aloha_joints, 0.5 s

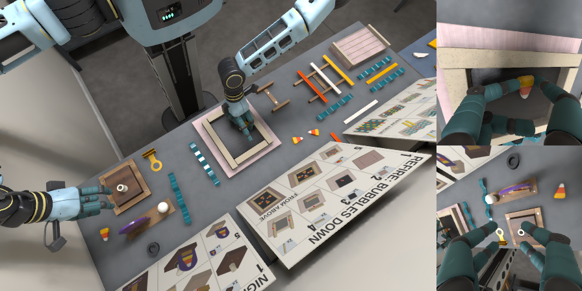R joints 106 92 -108 94 -69 82 -74, 420 -450 172, 10 37 -92, -26 -89 -38, 35, tips 19 -25 131, 19 26 132, -19 25 131, -19 -25 131. L joints 97 14 -123 115 -115 63 112, 383 22 32, 27 1 -96, 96 4 27, 20, tips 19 44 131, 19 8 119, -19 21 85, -19 92 115. Torso joints 782. Base. Camera 616 -210 739, -27 16 -95, 55 84 -1
[1.687, 0.247, -2.150, 2.003, -2.013, 1.105, 1.952, 0.18, 0.019, 0.044, 0.131, 0.019, 0.008, 0.119, -0.019, 0.021, 0.085, -0.019, 0.092, 0.115, 1.858, 1.606, -1.888, 1.638, -1.206, 1.424, -1.291, 0.31, 0.019, -0.025, 0.131, 0.019, 0.026, 0.132, -0.019, 0.025, 0.131, -0.019, -0.025, 0.131, 0.782, 0.000, 0.000, 0.000]

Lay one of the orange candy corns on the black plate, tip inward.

[1.666, 0.240, -2.163, 1.990, -2.038, 1.097, 1.969, 0.04, 0.019, 0.041, 0.131, 0.019, 0.011, 0.117, -0.019, 0.021, 0.085, -0.019, 0.092, 0.115, 1.858, 1.606, -1.888, 1.638, -1.206, 1.424, -1.291, 0.32, 0.019, -0.025, 0.131, 0.019, 0.026, 0.131, -0.019, 0.025, 0.131, -0.019, -0.025, 0.131, 0.782, 0.000, 0.000, 0.000]
